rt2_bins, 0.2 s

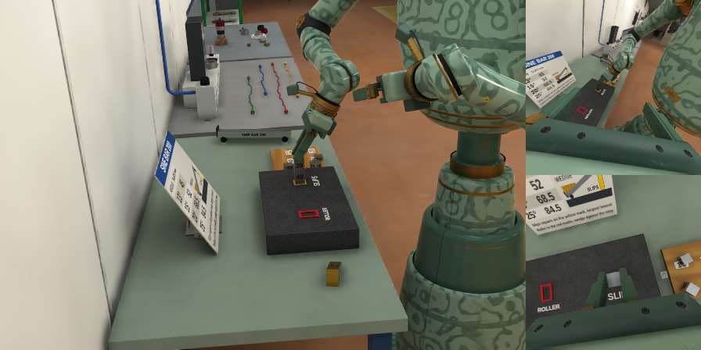R 317 -289 125, 41 -30 -86, -59 -81 0, 22. L 388 54 360, -35 -87 -34, -93 36 3, 110. Base. Camera 1252 797 674, -56 -73 -39, -78 62 -6

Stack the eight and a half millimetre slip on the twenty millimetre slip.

0 128 128 129 130 128 128 141 128 128 128 128 128 128 0 128 128 128
